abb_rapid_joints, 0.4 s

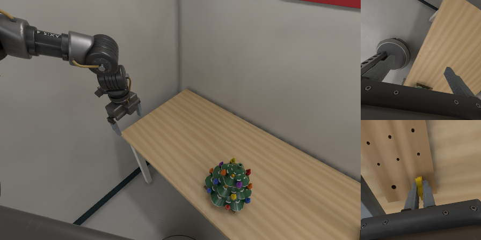R joints 51 67 -105 48 -40 19 -67, 332 -732 50, 0 0 -100, 53 85 0, 10. L joints 114 38 -126 110 -64 11 49, 501 300 338, 0 0 -100, 94 -34 0, 110. Torso joints 939. Base. Camera 128 15 814, 66 13 -74, 19 -98 0
T_ROB_R: MoveAbsJ [51.4,67.3,-104.9,47.8,-39.9,19.4,-66.6], vmax, fine, tool0;
T_ROB_R: g_MoveTo 9.6;
T_ROB_L: MoveAbsJ [114.0,37.8,-126.0,109.9,-64.2,10.9,48.6], vmax, fine, tool0;
T_ROB_L: g_MoveTo 110.0;
Set_torso [938.8];
Set_base [0.0,0.0,0.0];

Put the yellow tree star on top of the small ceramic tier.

T_ROB_R: MoveAbsJ [53.3,69.5,-104.6,51.3,-41.6,17.6,-66.7], vmax, fine, tool0;
T_ROB_R: g_MoveTo 5.7;
T_ROB_L: MoveAbsJ [114.0,37.8,-126.0,109.9,-64.2,10.8,48.6], vmax, fine, tool0;
Set_base [0.1,0.0,0.0];
